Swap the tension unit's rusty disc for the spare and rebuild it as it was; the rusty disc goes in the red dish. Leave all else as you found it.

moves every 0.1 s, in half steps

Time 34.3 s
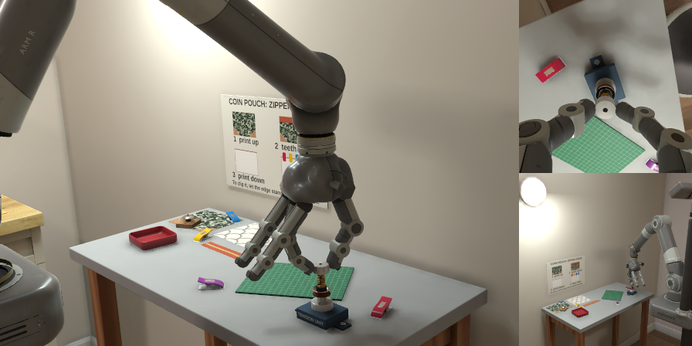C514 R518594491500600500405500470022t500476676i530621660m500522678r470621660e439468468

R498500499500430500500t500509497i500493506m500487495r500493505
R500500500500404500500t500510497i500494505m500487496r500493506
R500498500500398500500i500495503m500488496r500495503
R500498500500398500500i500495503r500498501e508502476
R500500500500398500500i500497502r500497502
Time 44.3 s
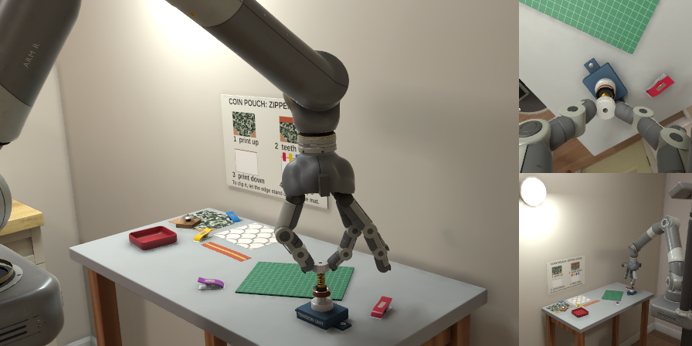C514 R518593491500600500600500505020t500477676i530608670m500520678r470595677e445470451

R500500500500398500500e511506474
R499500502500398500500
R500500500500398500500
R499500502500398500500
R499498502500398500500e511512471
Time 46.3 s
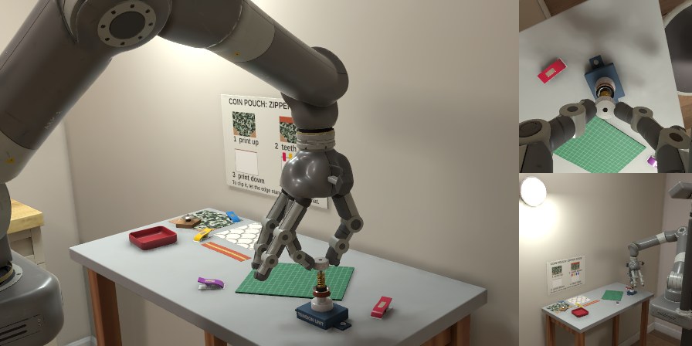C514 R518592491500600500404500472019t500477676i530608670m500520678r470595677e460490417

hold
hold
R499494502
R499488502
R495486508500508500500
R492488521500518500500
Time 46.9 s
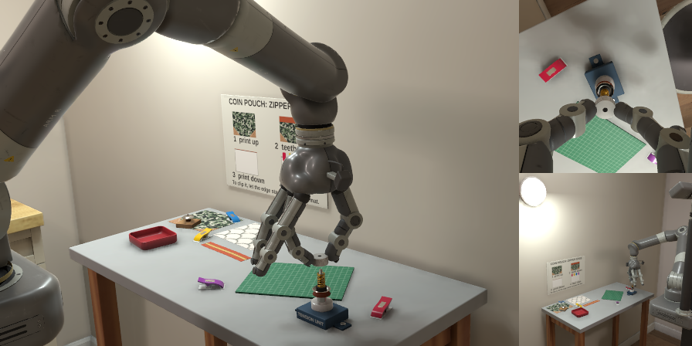C514 R517590491500600500403500475019t500477676i530608670m500520678r470595677e459489418

R484492542500532500500e507496523
R478496559500546500500
R472500572500562500500
R470502578500572500500
R469506580500576500500e514496558
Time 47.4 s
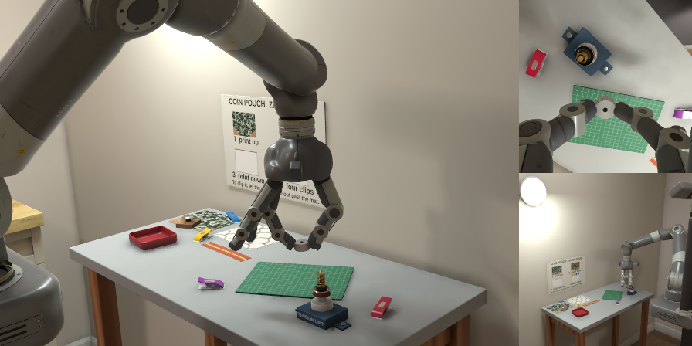C514 R511589508500600500403500524019t500477676i530608670m500520678r470595677e461486429

R470516578500576500500e516502557
R471532574502568501500e520510555
R474546564500554500500e525516551
R482560545500538500500
R488566528502522501500
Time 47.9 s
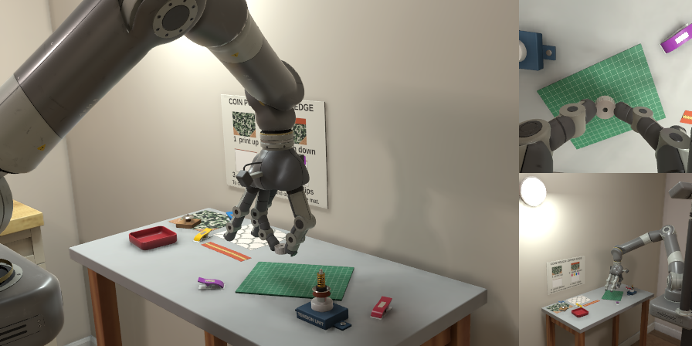C514 R504599526500600499432501573019t500477676i530608670m500520678r470595677e468490445

R495562511503510499500
R499552502
R498536499
R500522500
R501512498
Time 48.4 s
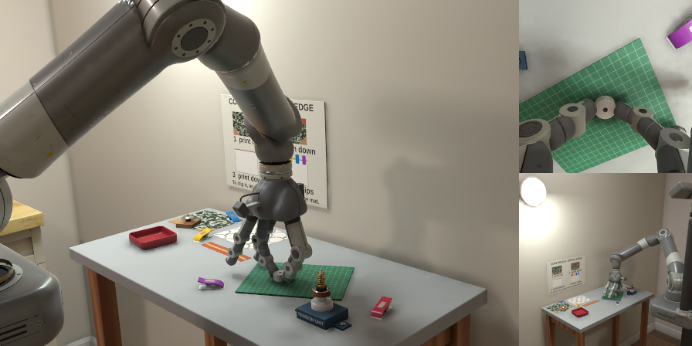C514 R503612528500600500435500576019t500477676i530608670m500520678r470595677e472495447

R500508500
R500506500
R500504500
hold
hold
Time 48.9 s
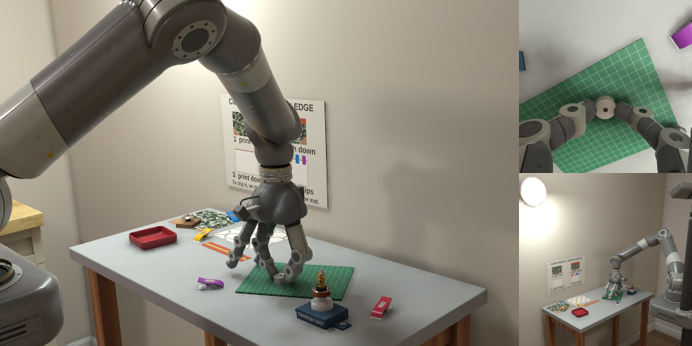C514 R503613528500600500435500576019t500477676i530608670m500520678r470595677e472495448

Rt500505499m500493498
R500500500t500499500m500499500
Rt500498500m500501500
Rt500497500m500502500
R500494500t500496500m500503500
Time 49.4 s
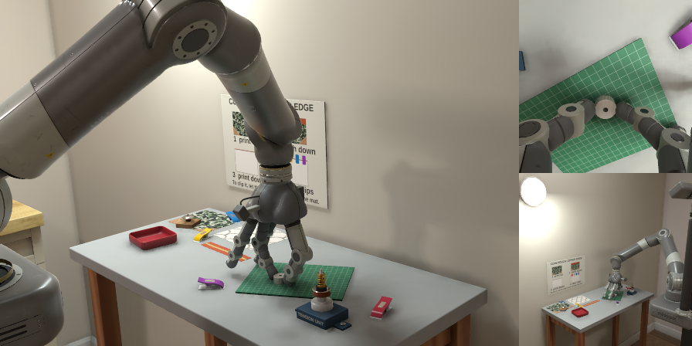C514 R503613528500600500435500576024t500475676i530608670m500522678r470595677e472495447

R500486500t500495500i500505497m500505500r500509496e499498494
R500466500i500509493r500517491e491490492
R502450497i500508494r500521487e482478491
R505436489r500517488e475470484
R510430473i500512490r500513489e469468474
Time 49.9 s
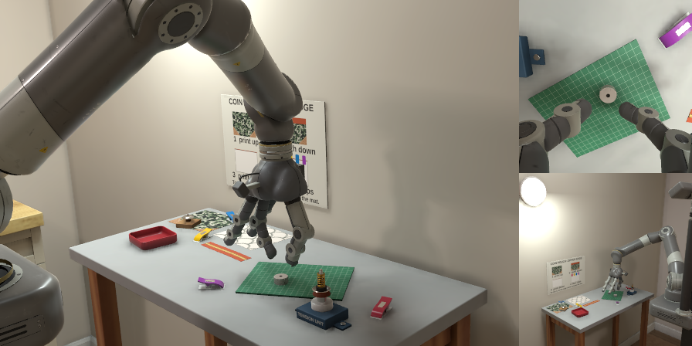C514 R504600526500600500435500576032t500471676i530614666m500527678r470617663e468491444

R521434447r500509493e465470457
R531442423501500503500r500506495
R537460406
R540476398501500503500i500504496
R537490403501500503500e480498441
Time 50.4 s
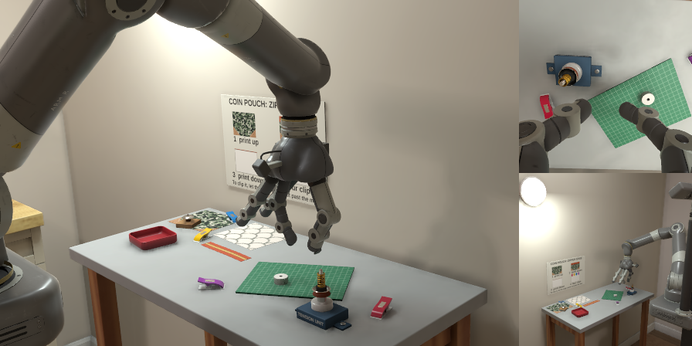C514 R513588502499600502435498576033t500471676i530622660m500527678r470624657e458484430

R534500415502500501500
R524508439i500505496
R513512463
R507520485i500503497
R502530497
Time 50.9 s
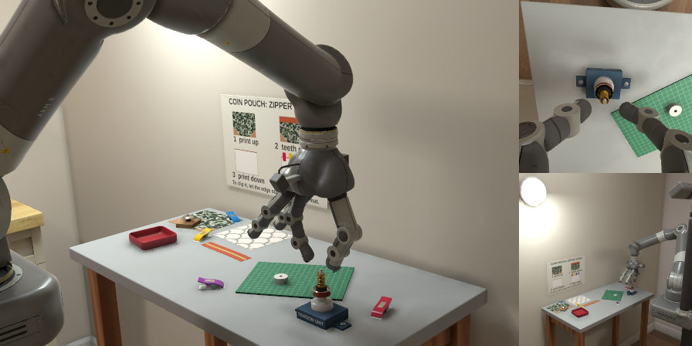C514 R518592491498600502435497576033t500471676i530625656m500527678r470624657e457485421

R500534500
R499532502
R499524502
R500514500500500500500
R500506500
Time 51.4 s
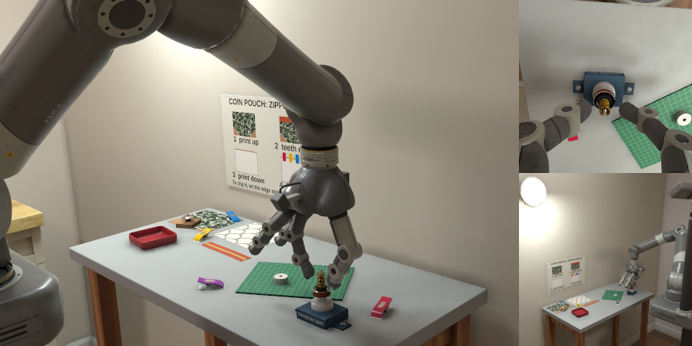C514 R518598491498600502435497576033t500471676i530625657m500527678r470624657e460488422

hold
hold
Rt500504500m500496500
R498500499t500511500m500488500
Rt500511500m500488500
Rt500505500m500497499
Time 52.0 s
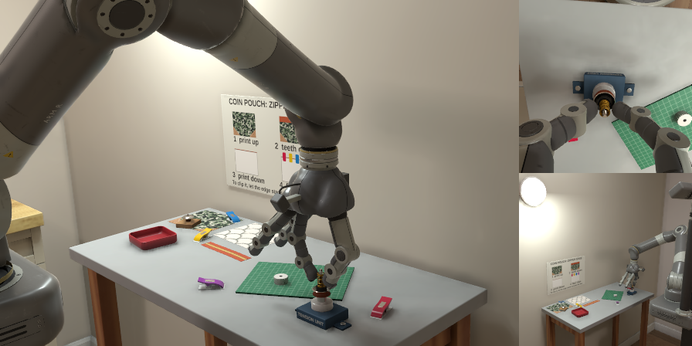C514 R518599491498600502435497576014t500480676i530625657m500517678r470624657e460488421

Rt500504499i500497503m500494498r500498502
Rt500503500i500500501m500497500r500500499
Rt500501500m500498500r500499500
Rt500503499i500497502m500495498r500497502
Ri500493506m500494497r500496504
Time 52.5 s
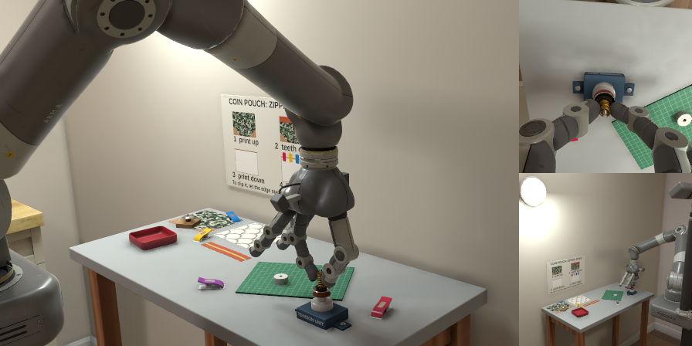C514 R518598491498600502435497576010t500481676i530621660m500515677r470618663e460488421

Rt500505499i500492507m500493498r500496503
Ri500494504m500494498r500496503
Ri500496503r500496503
Rt500504498i500497502r500494504
R500498500i500494504
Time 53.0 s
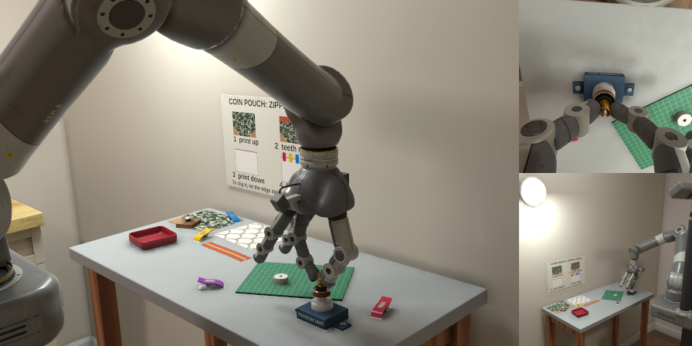C514 R518599491498600502435497576009t500482676i530612667m500515677r470611668e460488421

R500492500i500496503
R500482500i500496502r500496502
R500466500t500504499r500496502
R500456500i500500499r500495503e485488498
R500464500i500497502r500495503
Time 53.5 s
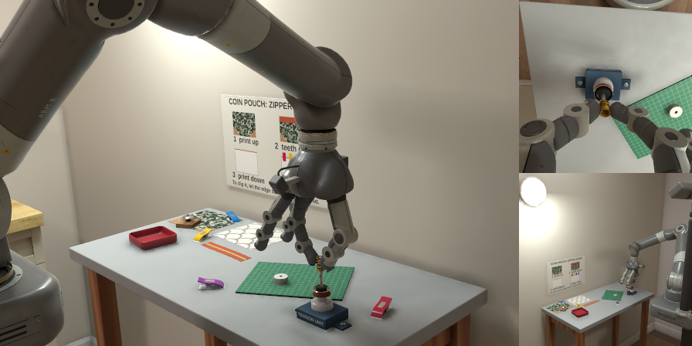C514 R517592491498600502435497576010t500482675i530607670m500515677r470605671e457485421

R502476501i500494503
R500488512
R497496524
R494500543
R493500564
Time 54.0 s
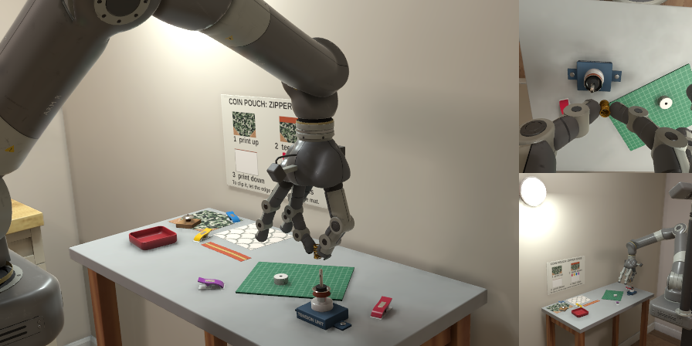C514 R517588498498600502435497576010t500482676i530601673m500515677r470601673e458485424

R490500588
R489502601
R488508606e538522564
R488516603e540530565
R489532590
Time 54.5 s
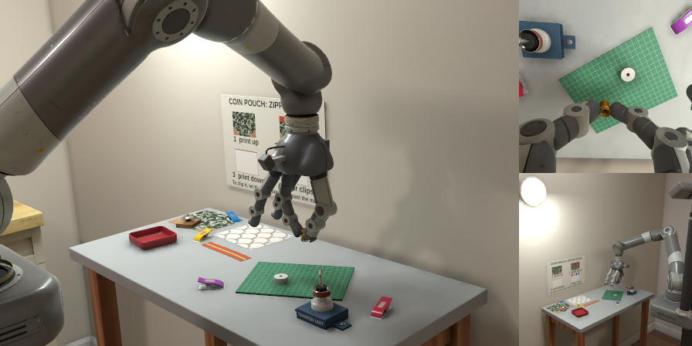C514 R514591526498600502435497576010t500482676i530601673m500515677r470601673e467490442

R491546575
R494556551
R497562531
R497560512
R499552502
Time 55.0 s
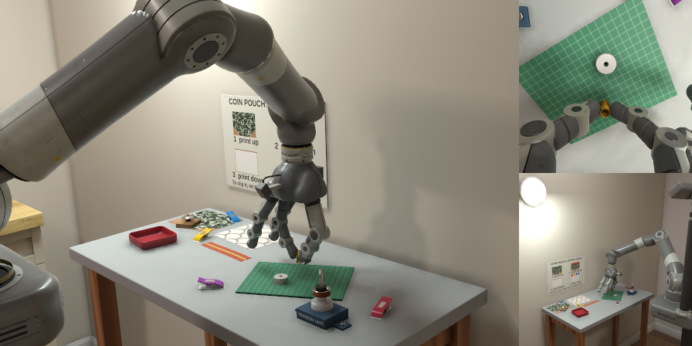C514 R512607536498600502435497576010t500482676i530601673m500515677r470601673e475499453

R501534498e514520497
R501520498
R500512500
R500508500
R500504500
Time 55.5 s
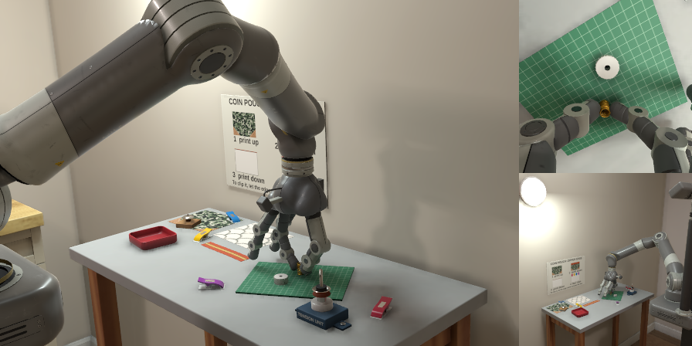C514 R513612536498600502435497576010t500482676i530601673m500515677r470601673e477502452

R501504498
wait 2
Rt500503499i500499500m500495499
Rt500501500i500499500m500498500
Rt500499500i500501500m500501500
Rt500498500i500501500m500502500
Rt500496500m500503500
Rt500495500m500504500
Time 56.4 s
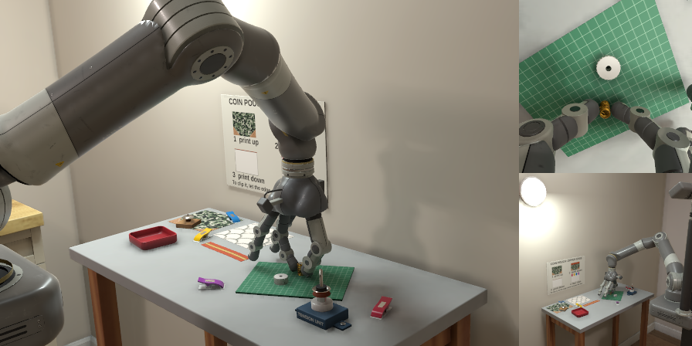C514 R513612536498600502435497576014t500480676i530601673m500517678r470601673e477502452

Ri500511493m500505500r500511493
Rt500497500i500516490r500516490
Ri500516489m500503500r500516489
Ri500512491r500513490
R500498500i500509493r500506495
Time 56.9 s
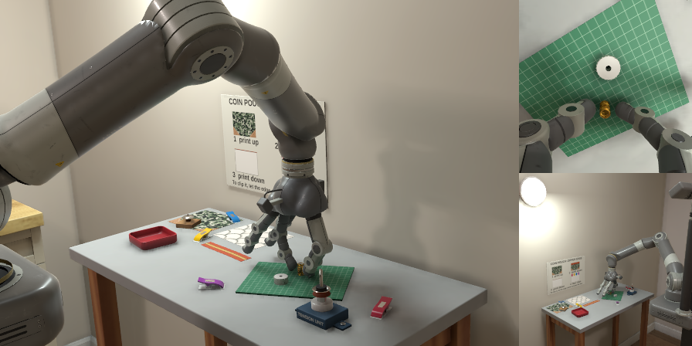C514 R513612536498600502435497576023t500476676i530618662m500522678r470617664e477502452

R498492499r500505496
R498484499i500504497r500505496
R500468500r500504496
R501454503r500503497
R499440502r500503497
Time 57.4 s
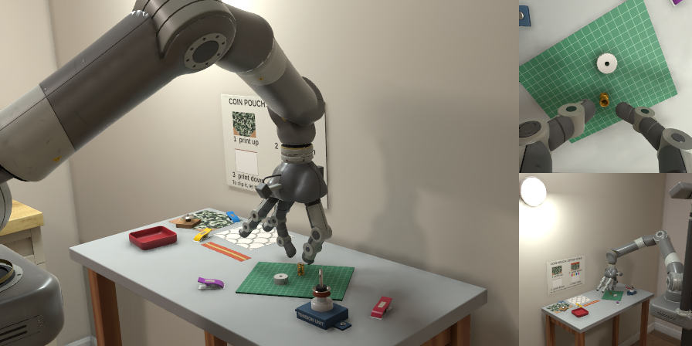C514 R513606536498600502435497576023t500476676i530625657m500522678r470622660e475498452

R500434500r500505496e483474494
R501438498e484478495
R500450500r500503497e485482498
R499464502
R500478500
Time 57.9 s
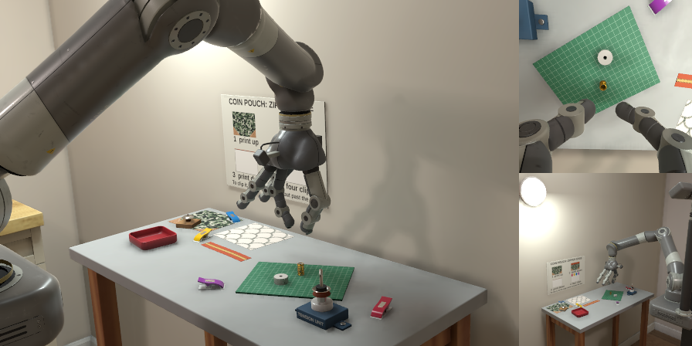C514 R512590536498600503435497576023t500476676i530625657m500522678r470625656e470492450

R501490498
R500498500
hold
hold
Rt500499500
Rt500490504m500510503
